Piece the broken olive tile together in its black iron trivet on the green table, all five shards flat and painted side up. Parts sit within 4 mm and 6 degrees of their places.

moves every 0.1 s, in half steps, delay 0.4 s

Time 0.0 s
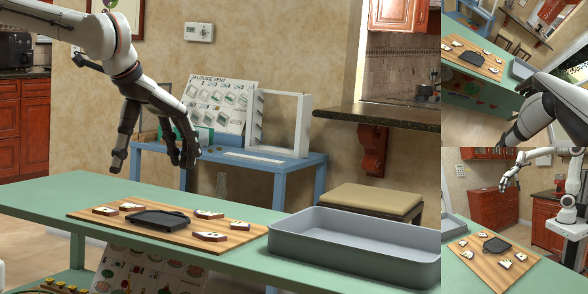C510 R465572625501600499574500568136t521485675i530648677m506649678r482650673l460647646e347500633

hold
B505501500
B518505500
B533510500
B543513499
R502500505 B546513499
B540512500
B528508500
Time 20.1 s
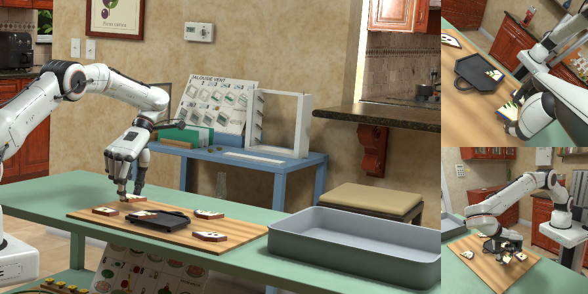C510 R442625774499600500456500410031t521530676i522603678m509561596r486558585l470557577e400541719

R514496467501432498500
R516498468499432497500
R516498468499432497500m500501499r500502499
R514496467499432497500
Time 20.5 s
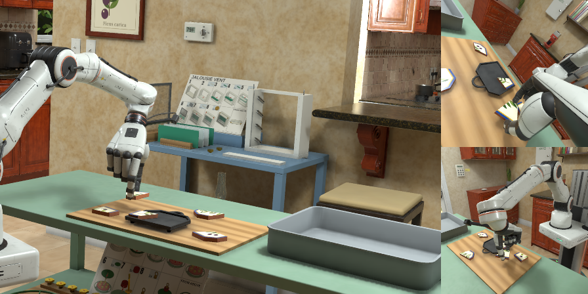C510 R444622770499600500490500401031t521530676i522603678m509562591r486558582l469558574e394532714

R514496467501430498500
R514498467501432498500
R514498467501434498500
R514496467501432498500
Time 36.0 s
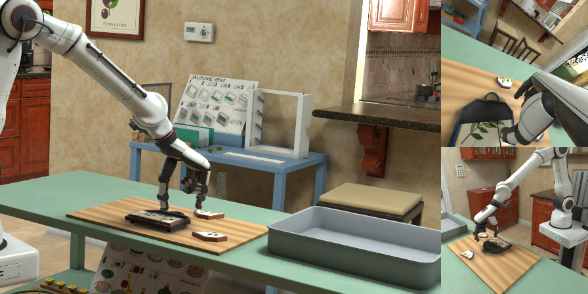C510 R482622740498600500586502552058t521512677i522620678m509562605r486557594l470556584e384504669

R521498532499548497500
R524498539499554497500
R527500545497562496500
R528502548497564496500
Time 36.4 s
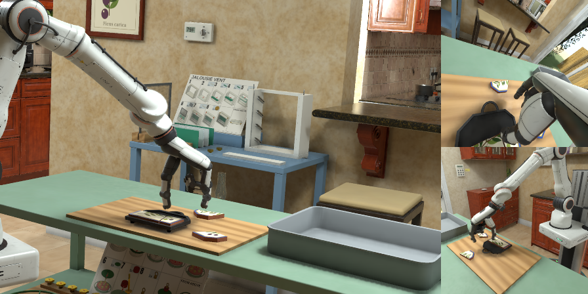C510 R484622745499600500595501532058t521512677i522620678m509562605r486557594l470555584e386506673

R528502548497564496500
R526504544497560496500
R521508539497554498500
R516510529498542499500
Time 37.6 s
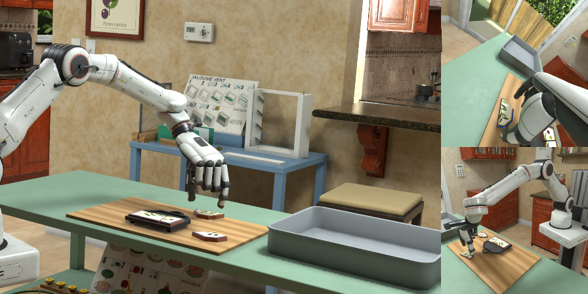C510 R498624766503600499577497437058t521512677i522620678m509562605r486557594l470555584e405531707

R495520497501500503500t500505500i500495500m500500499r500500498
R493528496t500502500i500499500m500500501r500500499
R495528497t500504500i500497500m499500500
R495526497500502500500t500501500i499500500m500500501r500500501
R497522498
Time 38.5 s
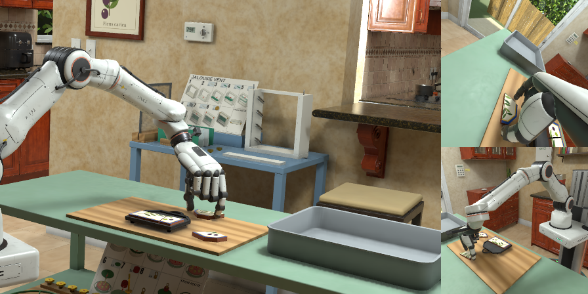C510 R496632766502600499577498436052t521516677i521617678m509562605r486557594l470555584e406533708

R499502497t500505500i500495500
R499500497t500510500i500489500
Rt500505500i501497500m500500499r500500499
Rt500512499i501492499m500500496r500501496l500501497
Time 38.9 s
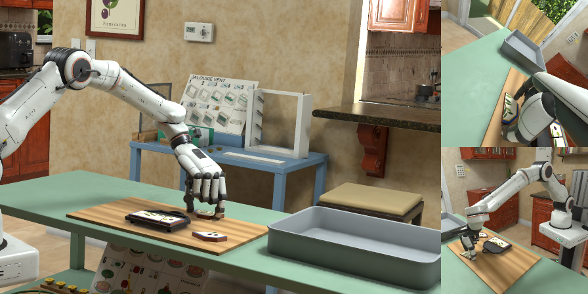C510 R496633766501600499577499436052t521516677i521617678m509562606r486557594l470555584e406533708

Rt501519498i502485498m500499495r500500496l501500496
Rt501520498i501483498m500500495r500500496l501501496
R499494497t502520498i502483498m500500495r500500496l501501496
R499488497i502483497m500500496r499500496
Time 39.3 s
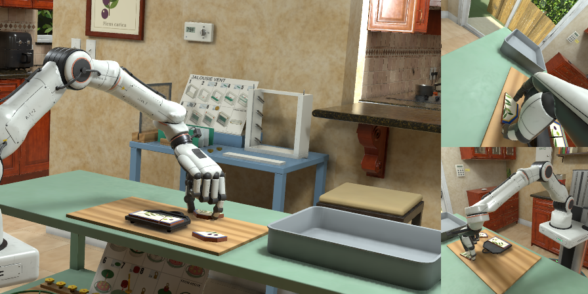C510 R496633766501600499577499436045t521520677i521611678m509562605r486557594l470555584e406533708

R501476498t501519497i502482497m500500496r499500496l500501497
R499468497500498500500m500500496r500501496l500501497
R497464496500490500500m500500496r500501496l500501497
R495466493500480500500m500500496r500501496l500501497
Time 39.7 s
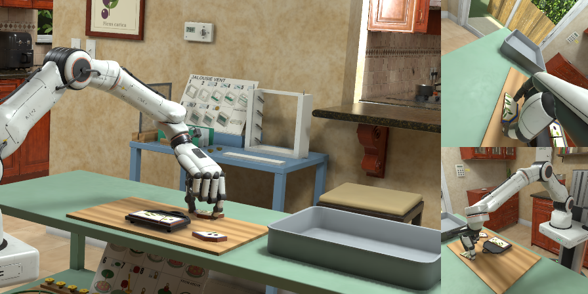C510 R496632766501600499577498436041t522523677i522609678m509562598r486557588l470557579e406533708

R492468489500468500500m500501496l500501497
R489478482502454501500r500502498
R487486479502442501500
R485490478503432499500m500501499r499502499l500501499
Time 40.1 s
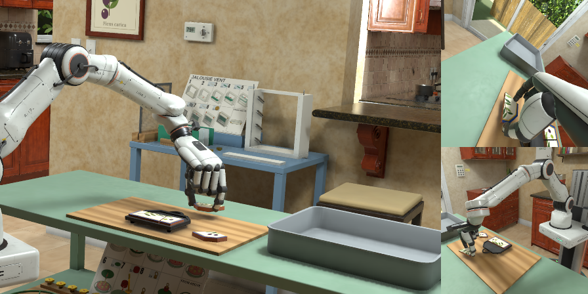C510 R496626766502600499580498440041t521523677i522609678m509562593r486558583l470558575e404531706

R483492477503428499500
R483494477502430501500r499502499
R486496481502438501500
R487498482503446502500
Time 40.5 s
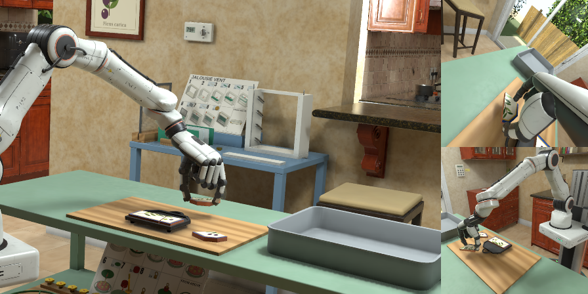C510 R494622763501600499597498474041t521523677i522609678m509563590r486559581l469559573e398520696

R489498482503454502500
R493496484504460500500
R495496488503468499500
R494496490502472501500
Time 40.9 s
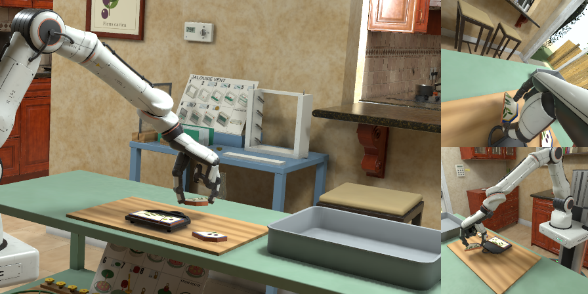C510 R490622759501600499597499524042t521523677i522609678m509564589r485561580l469560572e393511684

R494498490502472501500
R494498490502472501500
R493498487502472501500
R494496490502472501500
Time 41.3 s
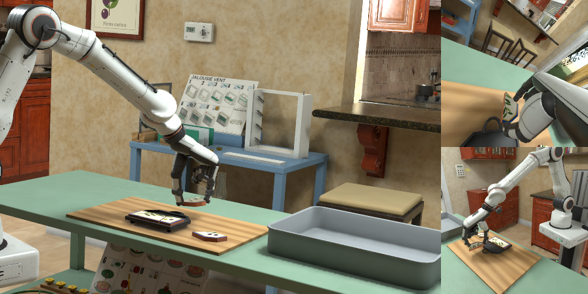C510 R489622756502600500586499551042t521523677i522609678m509564589r485561580l469560572e391509678

R494496490501470503500
R493498492503470504500
R491498491503470502500
R491498488502462501500
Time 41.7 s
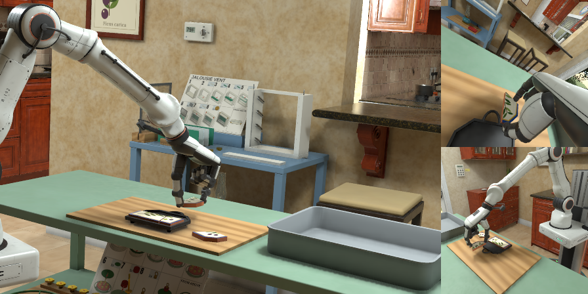C510 R488622754502600500573499568042t521523677i522609678m509564589r485561580l469560572e392508675

R490498485501454503500
R490498485503448504500
R487496482503438504500
R484496480501430503500
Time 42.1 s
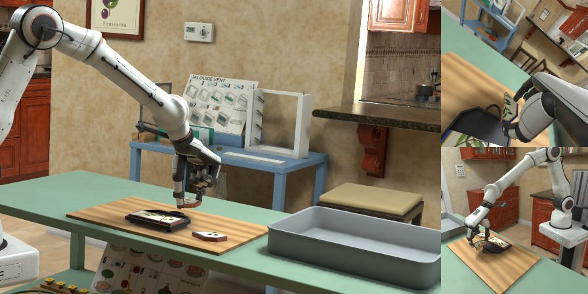C510 R486622752502600500555499584042t521523677i522609678m509564589r485561580l469560572e394508674

R485498478501426503500
R485500478501426503500
R483502477500428504500
R482502479500430504500
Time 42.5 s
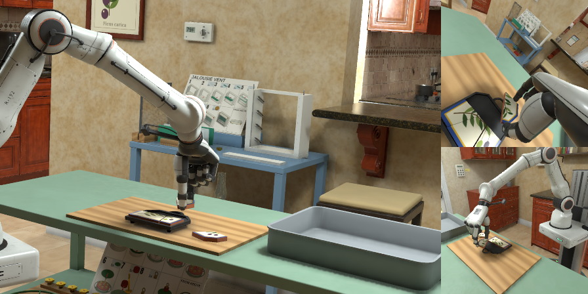C510 R484621749502600500515499599042t521523677i521609678m509564589r485561580l469560572e399511673

R486504481498438503500
R488506484497450505500
R491504491497466505500
R495504493498478503500
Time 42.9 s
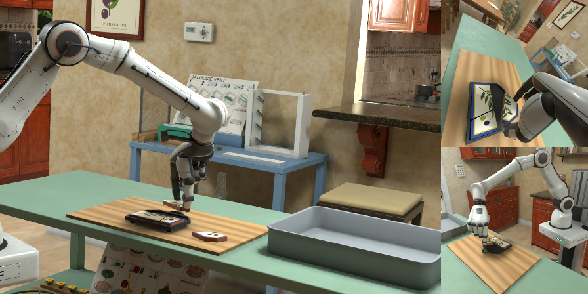C510 R480622744502600501460500592042t521523677i522609678m509564589r485561580l469560572e409517675

R496500495498490503500
hold
R498498499
hold
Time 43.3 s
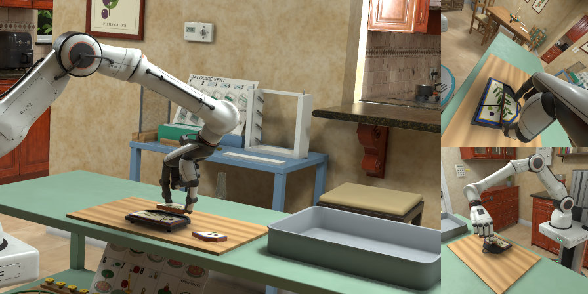C510 R479623742501600502434500575042t521523677i522609678m509564589r485561580l469560572e416523679

hold
R501500503497498498500
R504502509495498497500
R503506511496500495500
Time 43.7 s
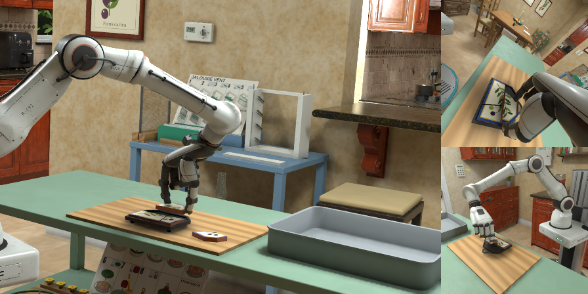C510 R478623741500600501430499572042t521523677i522609678m509564589r485561580l469560572e417524679

R502510505497500496500
R499512502
R498512499
R495508497
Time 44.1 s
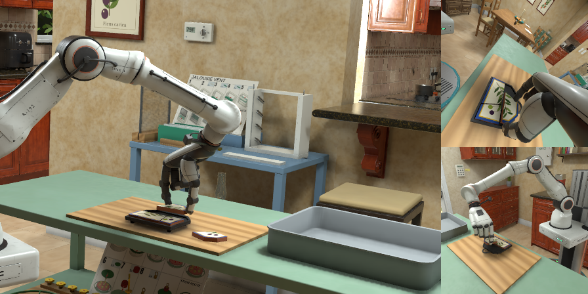C510 R479624743501600498430502571042t521523677i521609678m509564589r485561580l469560572e418525681

R495504497
R497504498
R499508497
R500506496
